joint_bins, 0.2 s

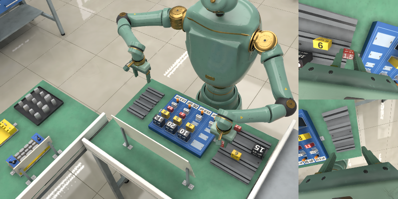R joints 91 69 -80 126 127 -115 98, 396 -295 165, 0 0 -100, -6 -100 0, 80. L joints 62 43 -57 100 108 -124 88, 497 243 64, 0 0 -100, -5 -100 0, 31. Torso joints 293. Base. Camera 1229 506 1333, -47 -44 -76, -57 81 -12

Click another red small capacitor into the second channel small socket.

128 128 128 128 128 128 128 185 136 113 117 140 136 118 162 48 128 128 128 128
